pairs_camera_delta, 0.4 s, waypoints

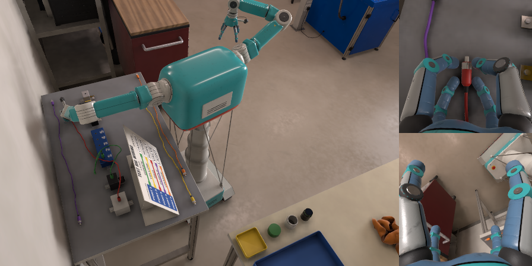R 184 -611 1902, -6 62 78, -82 42 -39, 126, tips 0 -73 123, 72 0 123, 0 72 123, -72 0 123. L -773 -106 1811, -40 0 92, 34 -93 14, 30, tips 0 21 123, 21 0 123, 0 -22 123, -23 0 123. Base. Camera 1419, 6 -62 -78

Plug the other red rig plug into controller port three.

R: position x=+1 y=+0 z=+0 index index_x=+0 index_y=+0 index_z=+0 | L: position x=+0 y=+1 z=+1 rotation rx=+0.1 ry=-0.1 rz=-0.7 grip=-13 thumb thumb_x=+0 thumb_y=-8 thumb_z=+0 index index_x=-8 index_y=+0 index_z=+0 middle middle_x=+0 middle_y=+6 middle_z=+0 ring ring_x=+6 ring_y=+0 ring_z=+0 | base forward=+0 left=+0 turn_left=+0.0
